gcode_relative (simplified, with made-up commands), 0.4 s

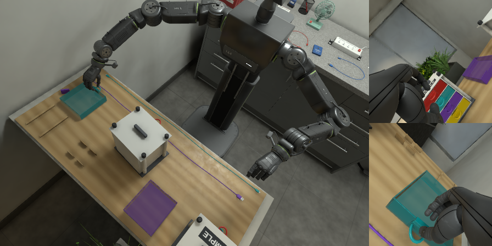R 625 -510 65, 5 0 -100, 100 4 5, 19, tips 12 24 104, 17 56 105, 3 56 105, -10 55 102, -23 57 91. L 603 331 257, 51 -3 -86, -81 31 -50, 15, tips 14 -20 90, 14 -59 92, 5 -36 62, -8 -34 55, -18 -33 50. Base. Camera 1008 206 1010, -47 -22 -85, -60 79 14

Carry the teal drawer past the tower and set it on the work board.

T1 G91 G1 X0.2 Y-0.5 Z-16.9 A0.0 B0.0 C0.0 S19.1
